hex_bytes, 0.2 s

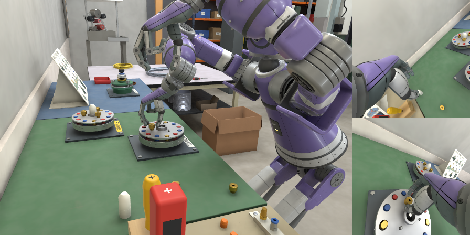R -79 343 886, 0 100 0, -94 0 33, 27, tips 15 26 124, 24 68 125, 6 68 125, -10 40 66. L -35 93 613, 0 100 0, 99 0 10, 44, tips 15 -17 124, 24 -77 126, 6 -76 125, -10 -40 66. Base. Camera 436, 1 34 94, 100 -2 0

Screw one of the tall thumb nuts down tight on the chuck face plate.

808808848800800800CC380081A8008007E68008007E68008008008008008008008008008008A0800800800800800800800800800800800800800800800
